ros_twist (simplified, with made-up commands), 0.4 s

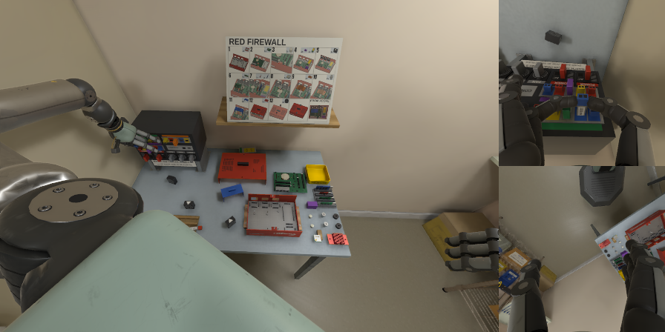R 383 -270 1329, 0 0 -100, 0 100 0, 126, tips 0 -75 145, 23 74 147, 0 74 147, -23 74 147. L 327 780 1100, 24 19 -95, -53 85 3, 12, tips 0 16 129, 23 -90 138, 0 -13 130, -23 -91 137. Base. Camera 116 45 1656, 54 36 -76, 56 -83 0

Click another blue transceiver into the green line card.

right_twist: {linear: {x: 0.001, y: 0.000, z: 0.000}, angular: {x: 0.00, y: 0.00, z: 0.00}}
right_gripper: {position: 0.126}
right_thumb: {thumb_x: 0.000, thumb_y: 0.000, thumb_z: 0.000}
right_index: {index_x: 0.000, index_y: 0.000, index_z: 0.000}
right_middle: {middle_x: 0.000, middle_y: 0.000, middle_z: 0.000}
right_ring: {ring_x: 0.000, ring_y: 0.000, ring_z: 0.000}
left_twist: {linear: {x: 0.012, y: 0.007, z: 0.000}, angular: {x: 0.02, y: 0.03, z: -0.01}}
left_gripper: {position: 0.000}
left_thumb: {thumb_x: 0.000, thumb_y: 0.000, thumb_z: 0.000}
left_index: {index_x: 0.000, index_y: 0.000, index_z: 0.000}
left_middle: {middle_x: 0.000, middle_y: 0.000, middle_z: 0.000}
left_ring: {ring_x: 0.000, ring_y: 0.000, ring_z: 0.000}
cmd_vel: {linear: {x: 0.000, y: 0.000}, angular: {z: 0.000}}
